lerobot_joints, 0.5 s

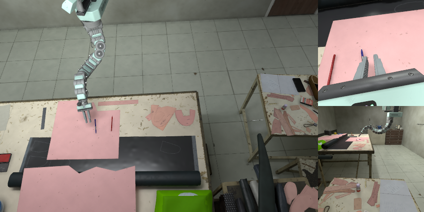R joints -30 15 28 19 -131 28 -4, 852 89 153, 63 22 -75, 33 -94 0, 18. Torso joints 151. Base. Camera 1605 804 1797, -51 -9 -86, -14 99 -1
{"j1.pos": -30.2, "j2.pos": 14.8, "j3.pos": 27.9, "j4.pos": 18.7, "j5.pos": -131.1, "j6.pos": 27.8, "j7.pos": -4.1, "grip.pos": 16, "t1.pos": 150.5, "forward.pos": 0.0, "left.pos": 0.0, "turn_left.pos": 0.0}

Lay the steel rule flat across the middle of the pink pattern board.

{"j1.pos": -18.7, "j2.pos": 16.4, "j3.pos": 28.3, "j4.pos": 18.1, "j5.pos": -123.8, "j6.pos": 29.3, "j7.pos": -14.9, "grip.pos": 16, "t1.pos": 149.4, "forward.pos": 0.0, "left.pos": 0.1, "turn_left.pos": 0.0}
